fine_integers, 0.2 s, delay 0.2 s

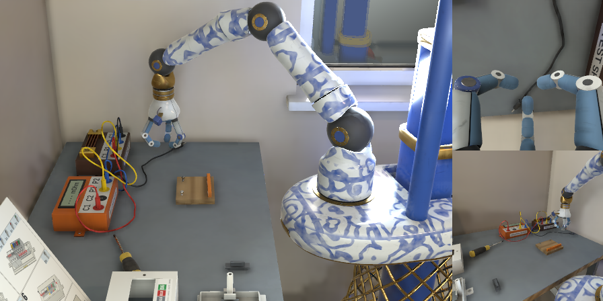R 462 -358 49, 0 1 -100, 64 -77 -1, 31, tips 0 -23 132, 20 12 132, -20 12 133. Base. Camera 690 1273 833, -22 -87 -44, -97 24 1
46240,-35790,4908,-29457,-10691,-32,3067,0,-2319,13230,2039,1181,13229,-2004,1180,13259,0,0,0

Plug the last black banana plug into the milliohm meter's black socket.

44431,-40731,3171,-30081,-9109,-75,3103,0,-2312,13230,2044,1194,13222,-2063,1230,13256,-3,12,1
